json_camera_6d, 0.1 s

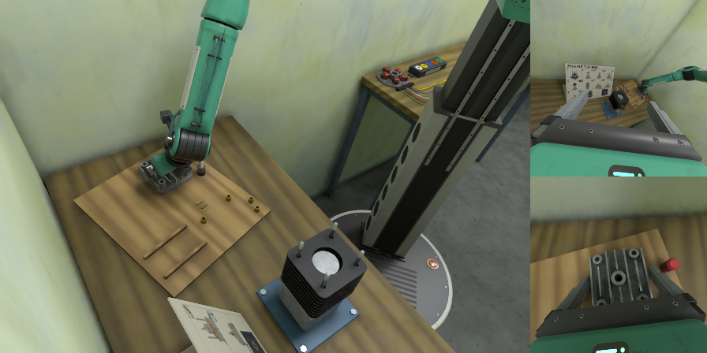R -264 -23 967, -49 23 84, 70 -46 54, 110. L 509 63 337, -97 10 24, 2 -89 45, 110. Camera 754, 11 -68 -72
{"right": {"position": [-0.264, -0.023, 0.967], "rotation": [-0.515, -0.855, -0.062, 0.705, -0.464, 0.537], "gripper": 0.110}, "left": {"position": [0.509, 0.063, 0.337], "rotation": [-0.255, -0.438, -0.862, 0.020, -0.894, 0.448], "gripper": 0.110}}

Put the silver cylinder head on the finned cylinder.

{"right": {"position": [-0.264, -0.023, 0.966], "rotation": [-0.511, -0.857, -0.062, 0.704, -0.459, 0.541], "gripper": 0.092}, "left": {"position": [0.509, 0.063, 0.337], "rotation": [-0.254, -0.437, -0.863, 0.019, -0.894, 0.448], "gripper": 0.110}}
